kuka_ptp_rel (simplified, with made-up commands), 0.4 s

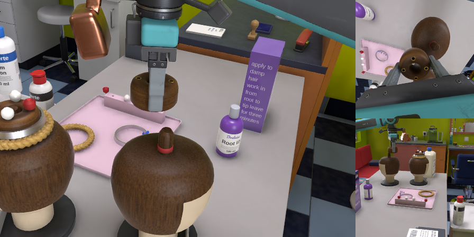R joints 25 1 77 0 102 -27, 589 -246 286, 0 0 -100, -3 100 0, 71. Camera 603 240 549, -9 -84 -54, -99 6 8

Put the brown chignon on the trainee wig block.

PTP_REL {A1 -0.14, A2 -0.07, A3 -0.06, A4 0.04, A5 0.17, A6 0.64}
GRIP(71.0)
